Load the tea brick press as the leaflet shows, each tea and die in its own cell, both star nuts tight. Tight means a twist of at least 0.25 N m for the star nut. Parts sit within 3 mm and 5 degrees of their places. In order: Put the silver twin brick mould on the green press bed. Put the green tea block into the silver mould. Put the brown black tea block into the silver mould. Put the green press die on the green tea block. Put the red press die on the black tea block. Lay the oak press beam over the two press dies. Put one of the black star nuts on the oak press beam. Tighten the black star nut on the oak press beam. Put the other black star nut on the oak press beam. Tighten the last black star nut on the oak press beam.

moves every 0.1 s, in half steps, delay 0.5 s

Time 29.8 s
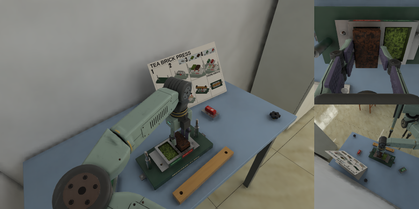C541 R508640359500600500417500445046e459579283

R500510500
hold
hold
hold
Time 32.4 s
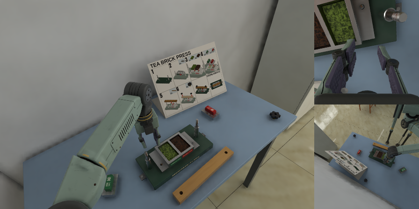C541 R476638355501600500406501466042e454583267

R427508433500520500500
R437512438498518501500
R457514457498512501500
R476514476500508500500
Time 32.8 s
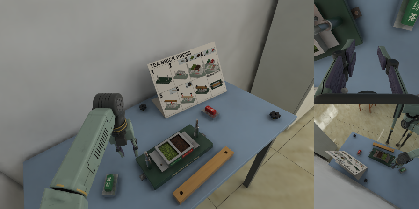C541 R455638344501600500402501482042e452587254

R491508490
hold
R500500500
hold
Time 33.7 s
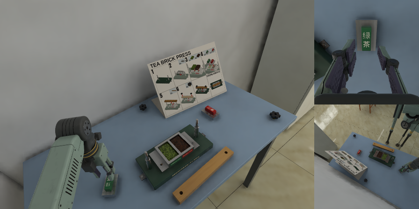C541 R436642327501600500400501500042e452591238

R501542496
R502538499500500500468
R500526500
R500514500
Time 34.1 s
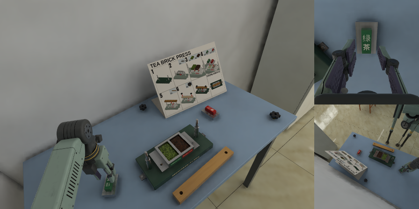C541 R437645326500600500400500500042e452592237

hold
hold
hold
R501484502500504500500
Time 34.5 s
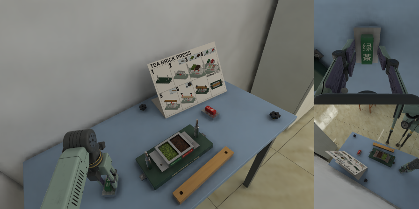C541 R437653325501600500400501500041e452597236

R506466506500512500500
R517452522501534502500
R530448535501554502500
R536452543500564500500
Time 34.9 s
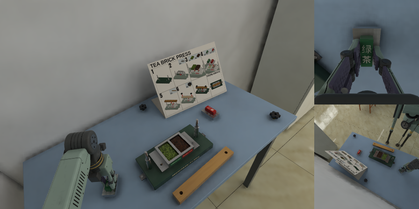C541 R437654325500600500400500500022e452597236

R538460547500566500500
R539468546500566500500
R544474547500568500500
R543478545500566500500
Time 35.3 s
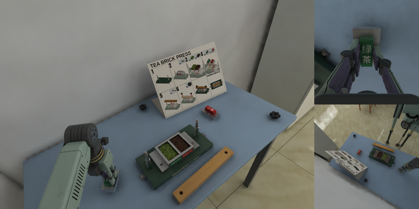C541 R439647328500600500402500518022e452595237

R548478546500566500500
R548482542500564500500
R552484538500566500500e507478542
R556486533500566500500e509472535
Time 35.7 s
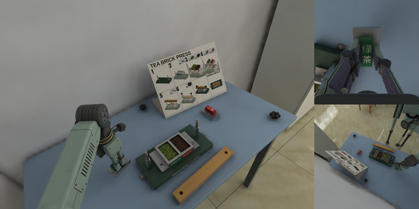C541 R448639338500600500422500562022e451591247

R559488528500566500500
R561490521500566500500
R564492516499568498500
R566494509499568498500
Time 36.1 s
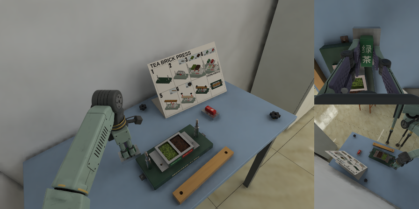C541 R458635348500600500462500592022e451590257

R566496503500566500500
R566500498500566500500e504492513
R565506494500566500500e507478508
R560510490500562500500
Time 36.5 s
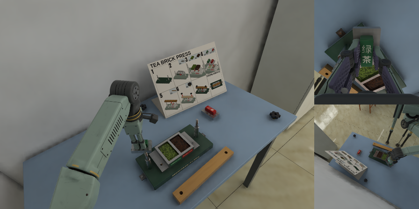C541 R471633353500600500511500599022e453587265

R553512488499554498500
R537514491499538498500
R519514494499520498500
R506508498500508500500
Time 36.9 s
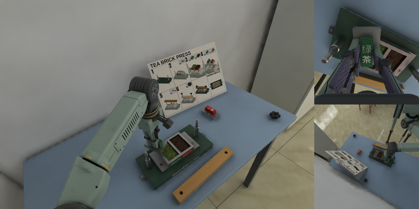C541 R485633354500600500558500582022e453587270

R502502499500502500500
hold
hold
hold
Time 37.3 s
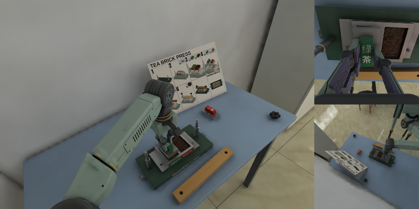C541 R495636352500600500582500557022e454587272

R498500501
R498504501
R498508501
R500510500
R500510500
R500508500
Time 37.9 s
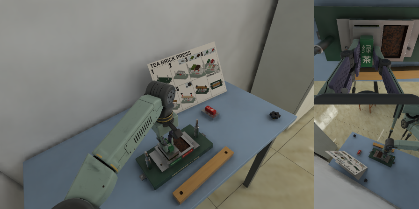C541 R496637352500600500583500556022e454588272

R500506500
R500506500
hold
hold
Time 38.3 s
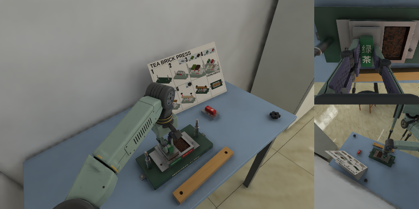C541 R495639352500600500583500556022e453589272

R500502500500502500514
hold
hold
hold
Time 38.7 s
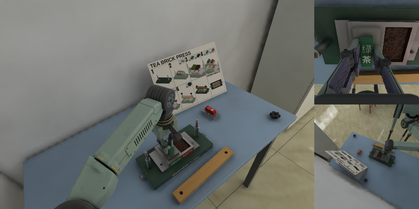C541 R495641352500600500583500556022e453590272

hold
hold
R500482500
R503462503500498500506
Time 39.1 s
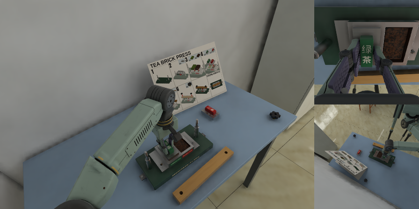C541 R495641352500600500584500555028e453590272

R517444522
R533440546
R549452564
R559472574500498500500
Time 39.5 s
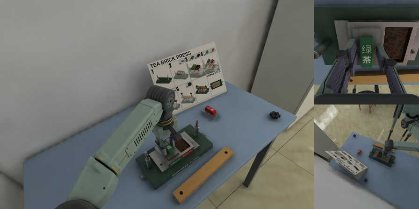C541 R495641352500600500584500555036e453590272

R564490577
R565504576
R567514575
R568518571503498501500
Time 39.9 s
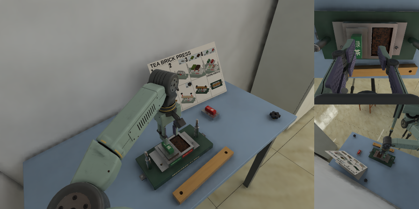C541 R500629358500600500583500556042e456584278

R570524570
R572526570502498499500
R574528569
R573528567502498499500
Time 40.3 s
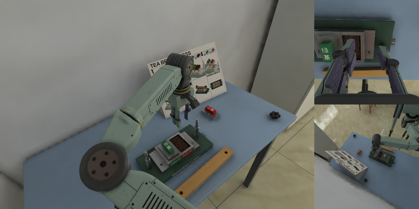C541 R514628375500600499583500556042e466581297

R575530565
R573530561
R570526558503498501500
R564524551
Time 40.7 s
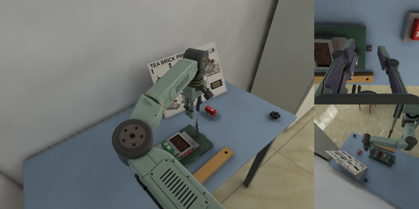C541 R529632390500600499582500557042e478583314

R547520538
R528514523502500499500
R511506509
R503502503
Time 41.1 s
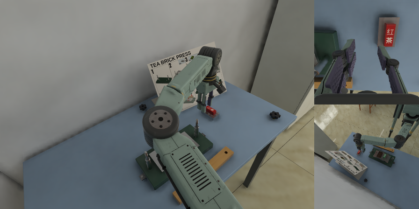C541 R545638404500600499581501558042e494586327

hold
hold
R495510504
R492520509
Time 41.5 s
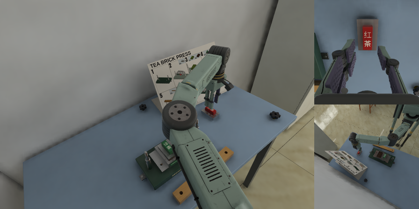C541 R554641411500600499581500559042e506589334

R492534509500498500500
R495544506
R497544503
R499536503500500500468
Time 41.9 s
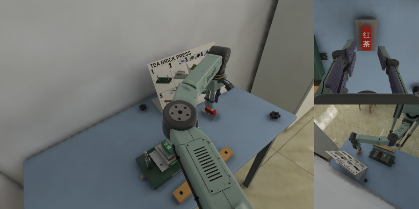C541 R554642411500600500581500559042e507589335

R500524500
R500514500
hold
R500502500
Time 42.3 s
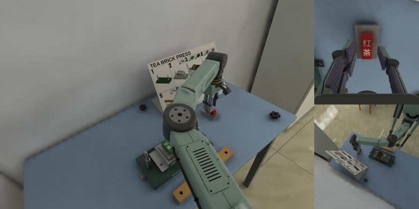C541 R553650413500600500580500559042e506592335

hold
hold
R497484497
R489466493
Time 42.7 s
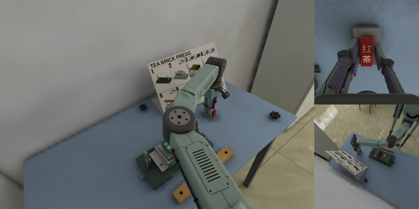C541 R553654413500600500580500559025e506595335

R465446482
R441438470500502500500
R421440462
R415450455500502500500
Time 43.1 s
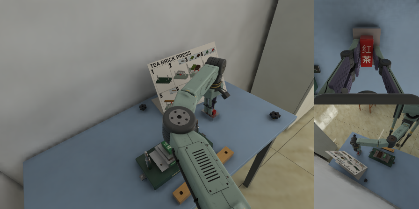C541 R553654413500600500580500559022e506595335

R414462453
R411466450498502501500
R414474445
R418480438498502501500
